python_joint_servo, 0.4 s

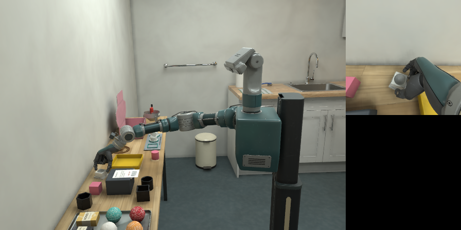R joints 77 25 -82 57 67 -42 56, 777 -69 862, 9 44 -89, 98 -18 0, 37, tips 15 11 124, 15 82 125, 6 43 74, -10 40 66, -21 40 59. Torso joints 629. Base. Camera 109 1133 1501, 22 -94 -27, -97 -22 -4
arm.servo_j([1.341, 0.445, -1.429, 0.988, 1.178, -0.726, 0.974])
arm.gripper.move(0.037)
arm.move_thumb(0.015, 0.011, 0.124)
arm.move_index(0.015, 0.082, 0.125)
arm.move_middle(0.006, 0.043, 0.074)
arm.move_ring(-0.010, 0.040, 0.066)
arm.move_little(-0.021, 0.040, 0.059)
torso.move(0.629)
base.move(0.000, 0.000, 0.000)

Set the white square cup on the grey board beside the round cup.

arm.servo_j([1.315, 0.415, -1.431, 0.957, 1.153, -0.699, 0.985])
arm.gripper.move(0.028)
arm.move_thumb(0.015, 0.017, 0.124)
arm.move_index(0.015, 0.074, 0.125)
